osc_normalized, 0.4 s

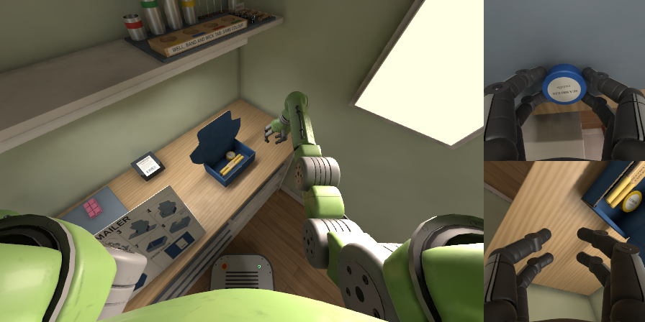R 681 -159 1032, 17 20 -96, 1 98 21, 32, tips 19 -24 146, 18 24 147, -18 24 147, -18 -24 146. L 205 781 888, -8 12 -99, -80 -60 -1, 44, tips 19 29 147, 18 -30 147, -18 -31 147, -18 31 147. Base. Head 0 55. Camera 106 3 1655, 57 0 -82, 0 -100 0

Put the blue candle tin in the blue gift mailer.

[0.000, 0.000, 0.000, 0.000, 0.000, 0.000, 0.49, 0.000, 0.000, 0.000, 0.000, 0.000, 0.000, 0.000, 0.000, 0.000, 0.000, 0.000, 0.000, 0.000, 0.000, 0.000, 0.000, 0.000, 0.000, 0.62, 0.000, -0.059, -0.017, 0.000, 0.093, -0.026, 0.000, 0.090, -0.026, 0.000, -0.090, -0.026, 0.000, 0.000, 0.000, 0.000, 0.000]
